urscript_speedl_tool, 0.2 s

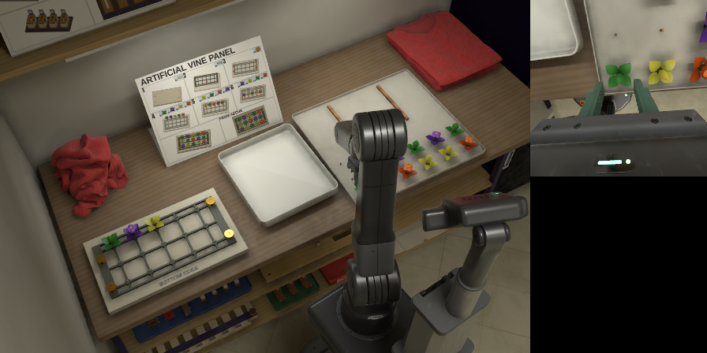R 223 1440 1090, 0 100 1, 89 0 45, 44. Base. Camera 1520, -4 79 61, 100 5 0

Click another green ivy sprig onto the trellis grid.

speedl(in_tool([-0.003, 0.001, 0.070, 0.00, 0.00, 0.00]), a=5)
rq_move(153)
set_base([0.000, 0.000, 0.00])
